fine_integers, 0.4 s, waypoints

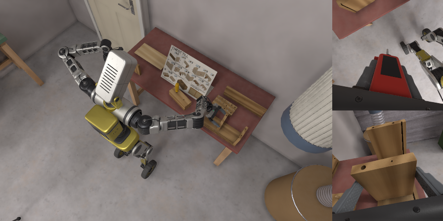R 476 -546 125, 1 -87 -49, -100 -2 1, 100. L 307 285 311, 0 0 -100, -68 -73 1, 42. Base. Camera -246 -602 1580, 34 27 -90, 58 -81 -2
47648,-54554,12517,15952,-15569,9276,10019,30734,28476,31104,29188,-11486,-21,4181,0,0,0

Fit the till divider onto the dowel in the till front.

47523,-55220,12113,16025,-15544,9193,9002,30795,28350,31216,29250,-11371,-59,3187,24,14,1
